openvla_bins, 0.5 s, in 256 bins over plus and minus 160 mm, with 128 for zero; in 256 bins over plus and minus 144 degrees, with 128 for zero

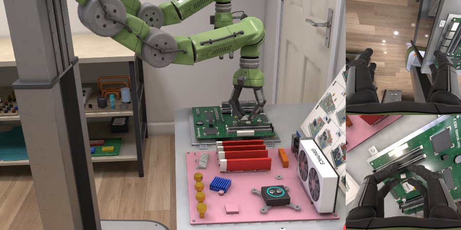R 232 -2 1284, 0 96 28, -90 -12 41, 17, tips 18 -17 147, 18 16 147, -18 17 146, -18 -17 147. L 191 -248 1569, 4 91 40, 6 40 -91, 126, tips 18 74 147, 18 -74 147, -18 -74 147, -18 74 147. Base. Camera 588, -4 -91 -41

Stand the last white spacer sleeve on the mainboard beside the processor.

131 144 134 128 126 128 34 128 128 128 128 128 128 128 128 128 128 128 128 128 128 128 128 128 128 255 128 128 128 128 128 128 128 128 128 128 128 128 128 128 128
